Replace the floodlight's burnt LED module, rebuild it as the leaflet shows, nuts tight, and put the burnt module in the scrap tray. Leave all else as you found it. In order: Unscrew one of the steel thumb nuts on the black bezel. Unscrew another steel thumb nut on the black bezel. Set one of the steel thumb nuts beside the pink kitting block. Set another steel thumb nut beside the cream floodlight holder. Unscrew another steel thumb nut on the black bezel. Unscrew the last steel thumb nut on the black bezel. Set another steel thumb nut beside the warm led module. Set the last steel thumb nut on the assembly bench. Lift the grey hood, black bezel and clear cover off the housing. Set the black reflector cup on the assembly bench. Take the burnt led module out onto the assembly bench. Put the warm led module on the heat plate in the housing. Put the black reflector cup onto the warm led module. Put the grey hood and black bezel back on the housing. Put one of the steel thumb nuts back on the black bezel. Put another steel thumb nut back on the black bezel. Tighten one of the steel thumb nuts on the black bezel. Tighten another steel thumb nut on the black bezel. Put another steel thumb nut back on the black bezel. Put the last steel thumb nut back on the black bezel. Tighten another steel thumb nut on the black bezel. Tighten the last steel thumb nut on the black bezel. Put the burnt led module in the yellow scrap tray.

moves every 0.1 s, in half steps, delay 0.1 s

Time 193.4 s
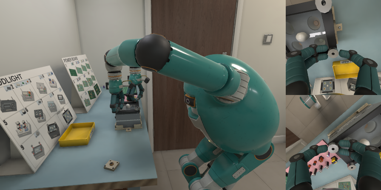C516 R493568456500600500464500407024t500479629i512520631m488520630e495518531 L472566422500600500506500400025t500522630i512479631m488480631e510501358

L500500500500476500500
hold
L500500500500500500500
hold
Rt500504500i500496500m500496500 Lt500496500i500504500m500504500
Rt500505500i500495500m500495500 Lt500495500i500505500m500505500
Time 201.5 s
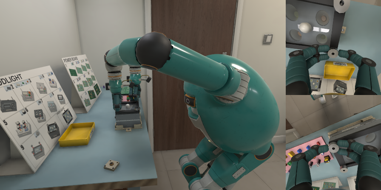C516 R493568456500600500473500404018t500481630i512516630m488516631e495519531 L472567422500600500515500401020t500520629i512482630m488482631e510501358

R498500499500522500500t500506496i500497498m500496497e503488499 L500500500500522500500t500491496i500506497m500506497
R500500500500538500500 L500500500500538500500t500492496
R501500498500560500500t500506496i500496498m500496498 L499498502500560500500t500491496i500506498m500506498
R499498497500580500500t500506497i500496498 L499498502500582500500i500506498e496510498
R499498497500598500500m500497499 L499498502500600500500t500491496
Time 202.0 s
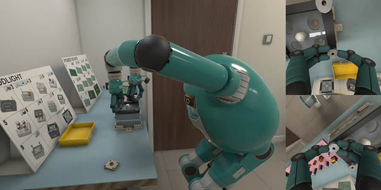C516 R493568456500600500434500425015t500483628i512515629m488514629e495517531 L472567422500600500471500404014t500517629i512485629m488485629e510504357

R499498497500610500500t500509496i500494498m500494498 L501500503500612500500m500506498
R499498497497616501500e506480502 L501500503500618500500e494516500
R499498497497616501500 L501500503500618500500t500492496i500505498m500505498
R498498499500616500500 L501500503500618500500t500493497i500504499
R498498499500616500500t500507497i500496499m500496499e505478498 L501500503500618500500i500503499m500504499e496514500
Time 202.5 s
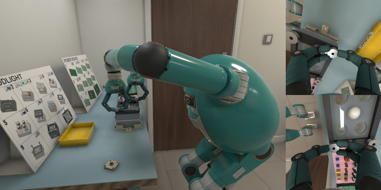C516 R493568456500600500402500520014t500483629i512515629m488513629e497513531 L472567422500600500402500479014t500517629i512485629m488486629e508508357

R498500499500616500500t500506497m500497499 L502500501500618500500t500494497m500503499
R498500499500616500500t500506498i500497499 L502500501500618500500t500495497i500503499
R497500501500618500500t500505498i500497499m500498499e507478499 L502500501500618500500t500495498i500502500m500502499
R497500501500618500500t500504498i500498499 L502500501500618500500t500496498
R497500501500616500500t500504498 L503500499500618500500i500502499e499508497
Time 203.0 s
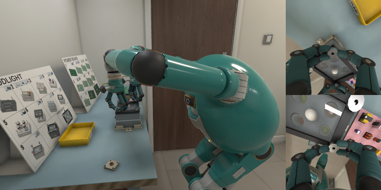C516 R493568456500600500472500596015t500483629i512515630m488514629e498507531 L472567422500600500437500577015t500517630i512485630m488485630e507513356

R497500501500616500500m500499499 L501502498500618500500i500502499m500502499
R499500502500616500500t500503498i500498499e509478499 L501502498500616500500t500496498
R499500502500616500500 L501500498500616500500i500501499
R499500502500618500500t500504498 L501500498500618500500
R499500502500616500500t500505498m500498499e509478499 L498500499502618501500e499510497
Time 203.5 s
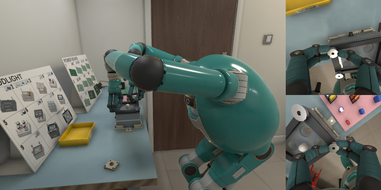C516 R493568456500600500572500569015t500482629i512515630m488514629e500502530 L472567422500600500541500591015t500517630i512485630m488485630e506516356

R500500500500616500500 L498502499502616501500i500502499
R500500500500616500500i500497499 L499500497501616503500t500495497
R502500501498616499500m500497499e512476498 L498500499499618502500m500503499
R502500501498616499500 L498500499500618500500i500503499
R502500501500616500500 L498500499500616500500
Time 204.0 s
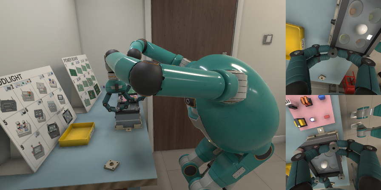C516 R493568456500600500595500469015t500483629i512515630m488514630e503496530 L472567422500600500600500505015t500517629i512485630m488485630e505519356

R502500501500614500500 L498500499500616500500t500494497e497508501
R502500501500616500500 L498500499500618500500
R501500498500608500500 L497500501502610501500
R501500498500568500500t500504498i500498499m500498499 L497500501502568501500
R501500498498526499500 L497500501500524500500
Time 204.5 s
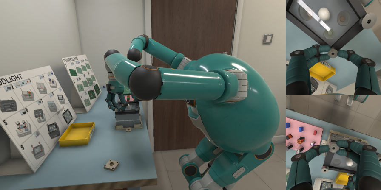C516 R493568456500600500531500405015t500482629i512515630m488514630e505491528 L472567422500600500563500422015t500517629i512485630m488485630e505522356

Lt500495498i500501500m500502499
Rt500504498i500499499m500499499 L497500501500500500500
hold
hold
R501500498500496500500t500503499m500499500 L497500501500496500500t500497498m500501499
R501500498500492500500t500501500i500499500 L497500501500494500500t500499500i500501500m500501500
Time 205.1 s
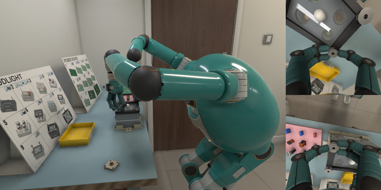C516 R493568456500600500529500404015t500482629i512515630m488514629e505491529 L472567422500600500561500421015t500518630i512485630m488485630e505522356

R501500498500486500500t500499500i500501500m500501500 L497500501500486500500t500501500i500499500m500499500
R501500498500474500500t500498500i500502500m500502500 L497500501500472500500t500502500i500498500m500498500
R501500498502438501500t500497500i500504500m500504500e497508501 L499502502500438500500t500503500i500496500m500496500e502488501
R500500500502402501500t500497500 L500502500498402499500t500503500i500496500m500496500
R500500500500386500500m500503500 L500500500500386500500
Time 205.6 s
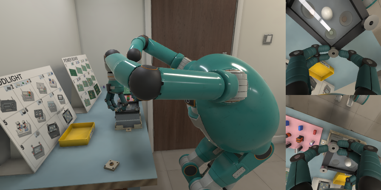C516 R493568456500600500561500420021t500479630i512518630m488517630e504494529 L472567422500600500585500447021t500521630i512483630m488483630e505520356

R498500499500386500500e491520507 L500498500500384500500m500498500
R500502500500386500500i500501500m500502500 L500500500501382498500t500500499i500499500
R500500500500386500500 L500500500501384498500m500499500e501488503
R499500502500384500500m500501501 L500500500500384500500t500499500
R500500500499384502500t500501500m500501501 L500500500500382500500
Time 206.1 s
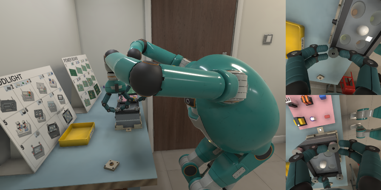C516 R493568456501600500599499515025t500478630i512520630m488519630e501500530 L472567422500600500586500551025t500522629i512480631m488480630e506517356

R500502500499384502500e493518501 L500500500498382499500e506486502
R500500500502386501500 L500500500498384499500
R500498500502384501500 L500500500500384500500
R501500498500384500500 L500500500500384500500e505486498
R500502500500386500500e495516502 L500500500500384500500
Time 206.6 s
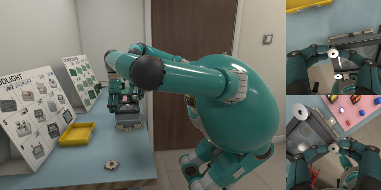C516 R493568456500600500532500595024t500479630i512520630m488520631e499506531 L472567422500600500494500600024t500521630i512480631m488480630e506514356

R500500500500386500500 L500500500500384500500
R500498500500384500500 L500498500500382500500
R500502500500384500500e494516498 L500500500500384500500
R500500500502386501500 L500500500501384498500
R502500501502384501500 L501500498501382498500e506480502
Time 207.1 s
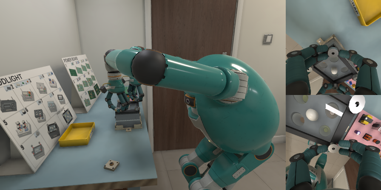C516 R493568456500600500432500573024t500479630i512520630m488520631e497510531 L472567422500600500409500541024t500521630i512480631m488480630e507511356

R500500500500384500500 L500500500500382500500
R500500500500384500500 L500500500498384499500
R500500500500386500500e496516500 L500500500498384499500
R500500500500384500500 L500500500500384500500
R500500500500384500500 L502498501500384500500
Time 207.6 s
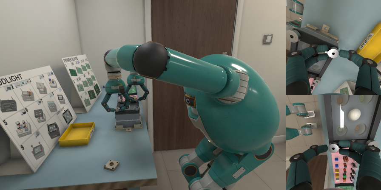C516 R493568456500600500403500475024t500479630i512520630m488520631e496515531 L472567422500600500422500438024t500521630i512480631m488480630e509506357

R500502500502384501500e495514496 L500500500501382498500e507480503
R498500499502386501500 L500500500500384500500
R500500500500394500500 L500500500500392500500
R500500500500434500500 L500500500500432500500
R500500500500476500500
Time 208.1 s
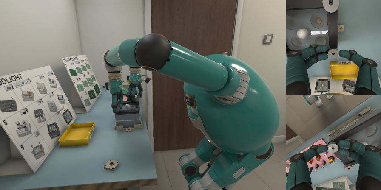C516 R493568456500600499470499405024t500479630i512520630m488520631e495520531 L472567422500600500513500401024t500521630i512480631m488480630e510502358

hold
L500500500500500500500
hold
Rt500505500i500496500m500496500 Lt500496500i500504500m500504500
Ri500495500m500495500 L500500500500502500500t500495500i500505500m500505500
R500500500500502500500t500500499i500498501m500498500
R500500500500504500500t500501498i500500499m500500499 L500500500500504500500t500499498i500500499m500500499
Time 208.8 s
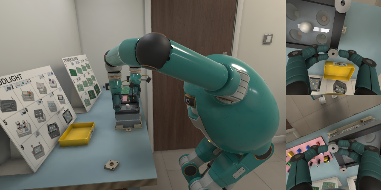C516 R493568456500600500474500403019t500481630i512517630m488517631e495520531 L472567422500600500517500401019t500519630i512483631m488483630e510502358

R501500498500506500500t500505496i500499498m500498498 L499500502500508500500t500496496i500502498m500501498
R500500500500520500500t500509495i500495496m500495496 L499500502500520500500t500492495i500504497m500504497
R500500500500538500500e503488499 L499498502500538500500i500505497m500505497
R499500497500562500500t500509496i500494498m500494498 L499498502500562500500t500491496i500506498m500506498
R499498497500580500500 L499498502502582501500t500491496i500507498
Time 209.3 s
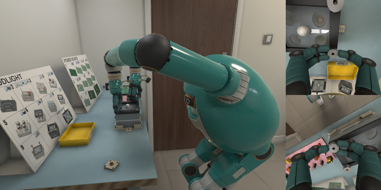C516 R493568456500600500454500411016t500482628i512515628m488516629e495518531 L472567422500600500495500400016t500518629i512484629m488485629e510503358

R499498497500598500500i500495499e504484500 L499498502502600501500e497510497
R500500500500610500500t500509496 L501498503500612500500m500505498
R500500500500616500500 L501498503500616500500t500491496
R498500499498616499500e506478500 L501500503500618500500m500505498
R498500499498616499500 L501500503500618500500t500492497i500505498
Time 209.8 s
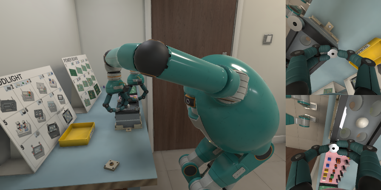C516 R493568456500600500401500488015t500483629i512515629m488515629e496513531 L472567422500600500415500448014t500517629i512486630m488486629e508507357

R498500499500616500500 L502500501500618500500t500494497i500504498m500504499
R498500499500616500500t500507496i500496498m500496498 L502500501502620501500m500503499e498514495
R498500499500616500500 L502500501500618500500t500495498i500503499m500502499
R498500499500616500500e507476499 L502500501499618502500
R498500499498616499500t500506497 L502500501500620500500t500496498i500502499
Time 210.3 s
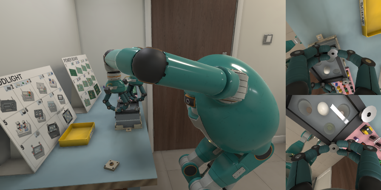C516 R493568456500600500442500582015t500483629i512515629m488515630e498509531 L472567422500600500415500552015t500517630i512485630m488485630e507512356

R499500502498616499500m500497498 L503500499500620500500m500502499
R499500502500616500500 L501500498500616500500t500496498e499508497
R500500500501616498500 L501500498500616500500
R500500500498616499500e509478499 L501500498500616500500
R500500500498616499500 L501500498502618501500
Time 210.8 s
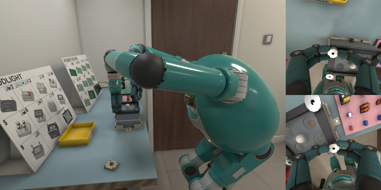C516 R493568456500600500546500589015t500483629i512516629m488515629e500504531 L472567422500600500508500600015t500518630i512485630m488485630e506515356

R502500501500616500500 L499500497502618501500
R502500501500614500500t500508496i500494498m500495498e510476497 L498500499500616500500
R502500501500616500500 L498500499499616502500
R502500501498616499500 L499500497502616501500e498508499
R501500498498616499500 L498500499500618500500
